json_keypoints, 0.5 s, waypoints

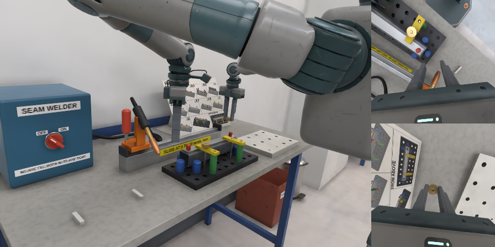R 694 -426 83, 1 0 -100, -100 -9 -1, 29. L 494 154 158, 0 0 -100, -70 71 0, 44. Base. Camera -98 726 444, 67 -69 -28, -71 -71 6
{"right": {"points": [693.2, -426.1, 202.9, 718.5, -424.0, 83.1, 669.8, -428.6, 82.7]}, "left": {"points": [493.9, 154.2, 277.9, 471.4, 177.3, 158.0, 516.4, 131.5, 157.9]}, "base": [0.0, 0.0, 0.000]}

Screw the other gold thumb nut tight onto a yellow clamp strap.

{"right": {"points": [624.1, -336.5, 233.2, 631.5, -329.8, 113.2, 615.9, -343.6, 113.3]}, "left": {"points": [493.9, 154.4, 277.1, 471.4, 177.5, 157.2, 516.4, 131.7, 157.1]}}
